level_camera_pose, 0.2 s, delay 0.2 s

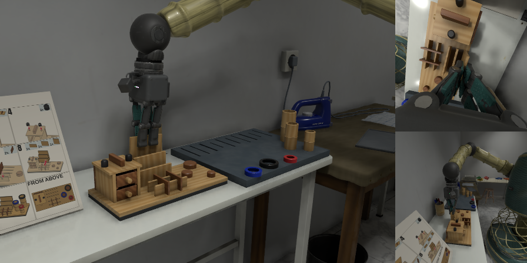R -113 267 853, -5 100 -6, -64 1 76, 4. Camera 377, 1 28 96, 100 -2 0
R472567463495600494436501576004

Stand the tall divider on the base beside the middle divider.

R472568464496600495436501577000
